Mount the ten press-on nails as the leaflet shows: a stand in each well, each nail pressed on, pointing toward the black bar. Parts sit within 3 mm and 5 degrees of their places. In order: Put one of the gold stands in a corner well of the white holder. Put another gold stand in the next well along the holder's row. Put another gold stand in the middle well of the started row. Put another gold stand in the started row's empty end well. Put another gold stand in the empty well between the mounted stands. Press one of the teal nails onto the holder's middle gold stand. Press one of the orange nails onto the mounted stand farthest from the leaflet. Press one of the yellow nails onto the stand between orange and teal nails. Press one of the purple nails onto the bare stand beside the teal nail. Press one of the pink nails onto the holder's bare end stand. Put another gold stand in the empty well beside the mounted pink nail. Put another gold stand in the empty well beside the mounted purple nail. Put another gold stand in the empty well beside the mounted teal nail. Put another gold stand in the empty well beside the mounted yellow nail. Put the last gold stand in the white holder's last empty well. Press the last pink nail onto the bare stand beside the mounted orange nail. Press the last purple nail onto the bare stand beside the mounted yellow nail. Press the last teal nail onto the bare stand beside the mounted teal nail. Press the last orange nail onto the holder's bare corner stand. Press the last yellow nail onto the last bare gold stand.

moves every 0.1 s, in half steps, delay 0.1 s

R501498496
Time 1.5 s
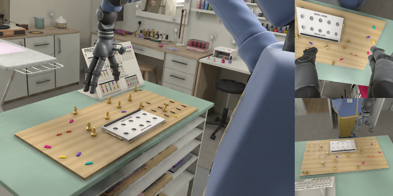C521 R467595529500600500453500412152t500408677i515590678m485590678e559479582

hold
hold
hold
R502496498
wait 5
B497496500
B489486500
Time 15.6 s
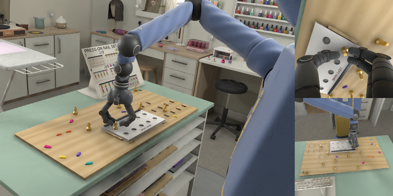C521 R482646538495600501402495518020t500478658i515520660m485521661e560518604

R461464588500462500500
R455482601500456500500e525490511
R456492595502458502500e515492506
R467502572502468502500e506498503
R483510542502482500500
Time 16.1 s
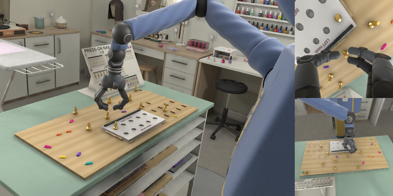C521 R472638560495600499401495484020t500478658i515520660m485521661e567514607

R492510517502492500500
hold
hold
R502498498
hold
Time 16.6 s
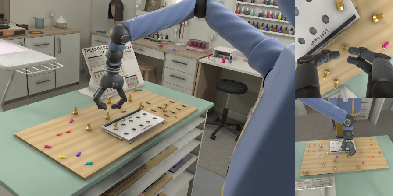C521 R470640566495600499403495476020t500478658i515520660m485521661e567515607

R500502498
R501510496
R501520496
R500528498
R500532498
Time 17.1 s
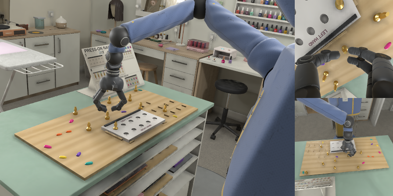C521 R470644566495600499403495476020t500478658i515520660m485521661e566516607

R502530498
R502522498
R500510498
R500504498
hold
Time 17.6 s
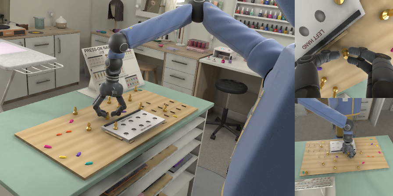C521 R469650566495600499403495476020t500478658i515520660m485521661e565521608

hold
Rt500505500i500496500m500495499
Ri500495500
Rt500505500m500495499
Rt500504500i500495500m500495500
Ri500495500m500495500
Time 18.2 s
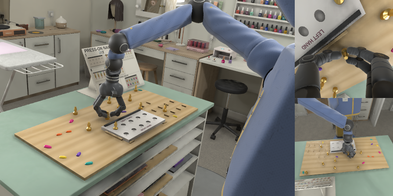C521 R469650566495600499403495476011t500483658i515516660m485516660e565521608

Rt500503500i500495500
Rt500503500i500495500m500495500
Rt500504500i500495500m500495500
Rt500499500m500495500
Rt500500499i500500499m500500499
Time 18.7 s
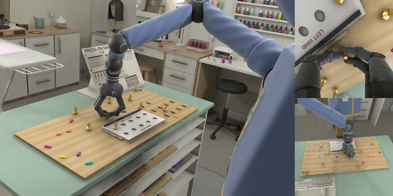C521 R469650566495600499403495476001t500487659i515510660m485510660e565521608

Rm500501499
Rt500503499i500499499m500500499
hold
hold
R502488498
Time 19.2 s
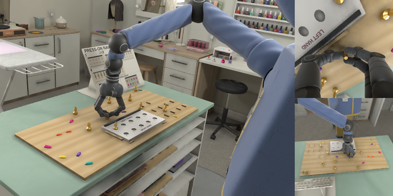C521 R469650566495600499403495476000t500487658i515510660m485510660e565521608

R507474493500502500500e506482497
R523456479500508500500e516470498
R543444463500516500500e526468503
R568454444500524500500e533476510
R581476430500528500500e525488509
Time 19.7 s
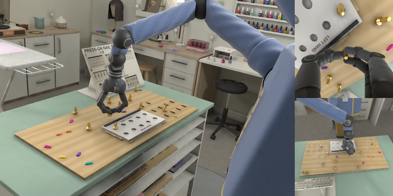C521 R474642561495600500402495482000t500487659i515509660m485510660e569516608

R575506435500526498500e511504507
R554524452500520498500e499514506
R530532474498510498500e494520503
R512526487498504498500
R505514495
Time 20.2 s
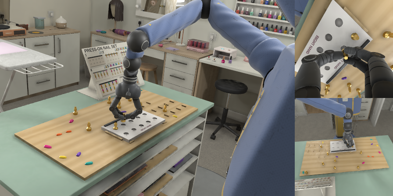C521 R490644548494600501400494501000t500487659i515509660m485510660e572516610

hold
R500498498
hold
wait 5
R500500498
R500502498
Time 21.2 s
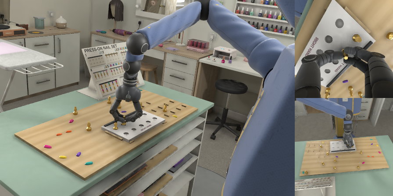C521 R490646547495600501400495502000t500487659i515509660m485510660e571518610

R500504498
R500504498
R500504498
R502504498
R502504498
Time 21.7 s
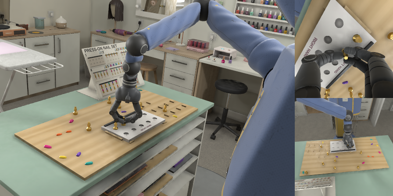C521 R490647547495600501400495502000t500487659i515509660m485510660e571519610

R502504498
R500504498
R500504498
hold
hold
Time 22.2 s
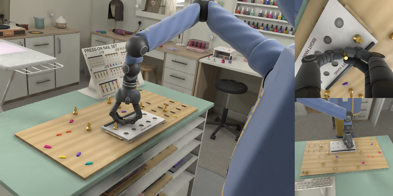C521 R490649547495600501400495502000t500487658i515509660m485510660e570520610

Ri500499500m500499500
Rt500499500i500502500m500502500
Rt500494500i500507500m500507500
Rt500491501i500510500m500510500
R500500498t500492500i500510500m500510500
Rt500496500
Ri500503500m500502500
hold
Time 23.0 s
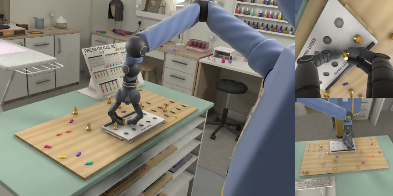C521 R490649547495600501400495502019t500479659i515520660m485520660e570520610

hold
R502490498
R501478496
R495460495
R483448492e496468485
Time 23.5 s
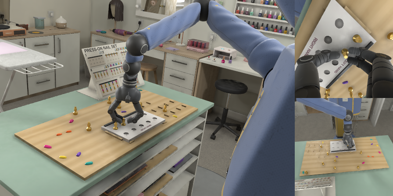C521 R490647547495600500400495502019t500478659i515520660m485520660e571519610

R454456480500504500500e470470470
R423474468500506500500e439484456
R397490457500506500500e415498443
R383494451502508500500e404504433
R393498454502508502500e412508434
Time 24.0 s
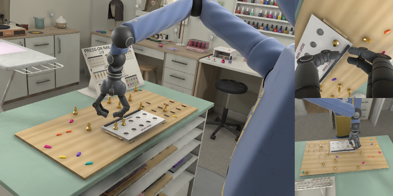C521 R471638540496600500400496506019t500478659i515520660m485520660e560514601

R410500462502506502500e430508445
R442506477500504502500e452512462
R471510488
R492508497
hold
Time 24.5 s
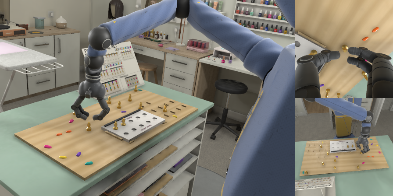C521 R453640534496600501401496510019t500479659i515521660m485520660e543516589

hold
R502498500
hold
hold
R502498500
hold
R502498500
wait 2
R502506500
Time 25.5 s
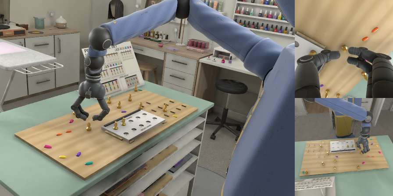C521 R453640534495600501401495510019t500479659i515521660m485520660e543516589

R502516500
R502526500
R502532498
R500530498
R500526500
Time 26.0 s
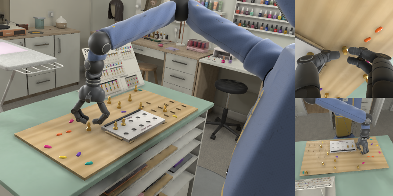C521 R453646534495600501401495510019t500479659i515521660m485520660e542520590

R502518500e494508497
R504508501
R502500500
hold
Rt500505500i500496500m500496500
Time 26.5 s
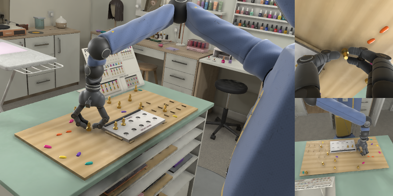C521 R453650534495600501401495510019t500479659i515521660m485520660e541522590

Rt500506500
Ri500495500m500496500
Rt500504500i500495500m500496500
Rt500503500i500495500m500496500
Rt500503500i500495500m500496500
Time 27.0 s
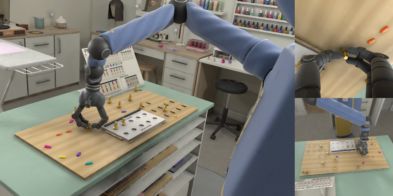C521 R453650534495600501401495510009t500484659i515516660m485516660e541522590

Rt500503500i500495501m500496501
Rt500504500i500495501m500496501
Rt500499500i500495500m500495500
Rt500500499i500499499m500499499
hold
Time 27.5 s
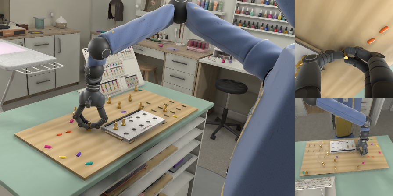C521 R453650534495600501401495510000t500488659i515510661m485511661e541522590

hold
Rt500502499i500499499m500499499
hold
Rm500499500
R502496498
